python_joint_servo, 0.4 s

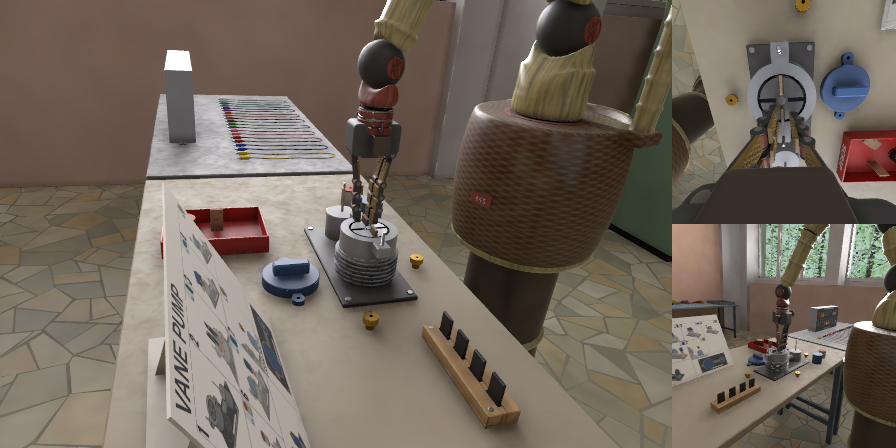R joints 2 18 43 94 0 24 -74, 530 -19 135, 0 0 -100, 95 -30 0, 18. Torso joints 357. Base. Camera 1084 655 515, -53 -73 -43, -83 56 7
arm.servo_j([0.038, 0.310, 0.754, 1.648, -0.009, 0.423, -1.298])
arm.gripper.move(0.018)
torso.move(0.357)
base.move(0.000, 0.000, 0.000)

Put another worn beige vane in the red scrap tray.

arm.servo_j([0.041, 0.308, 0.760, 1.653, 0.007, 0.405, -1.315])
arm.gripper.move(0.000)
